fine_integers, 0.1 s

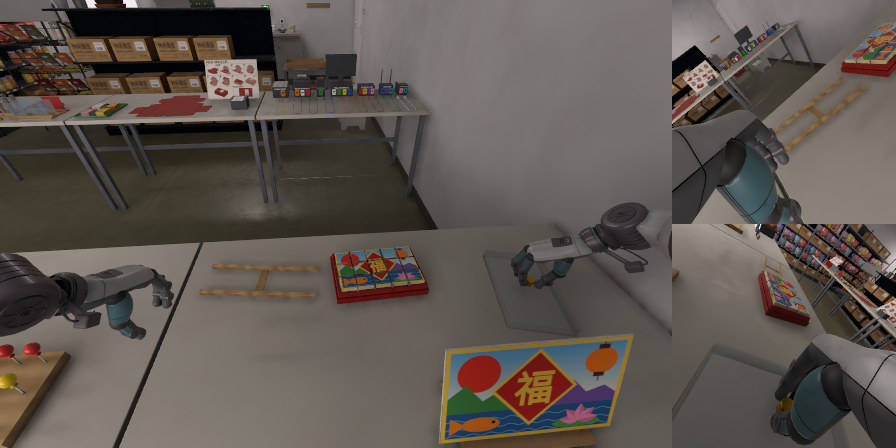R 498 -716 54, 0 1 -100, 69 73 0, 16, tips 22 37 153, 30 73 155, 6 74 155. L 640 230 155, 0 0 -100, -87 48 0, 52, tips 21 -22 153, 30 -94 155, 6 -95 155. Base. Camera 194 -28 678, 73 -25 -63, -33 -94 0
49767,-71599,5412,-11610,-29140,-75,1606,2166,3674,15340,2961,7264,15511,568,7376,15468,64000,23011,15493,15941,-27060,-23,5242,2093,-2161,15303,2975,-9435,15477,580,-9452,15471,0,0,0

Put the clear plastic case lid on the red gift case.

49756,-71608,5404,-11612,-29139,-75,0,2366,5874,14740,2961,6264,15112,568,6876,15268,63994,23008,15491,15940,-27060,-24,5307,2101,-2160,15304,2970,-9455,15473,585,-9472,15466,1,-4,-2
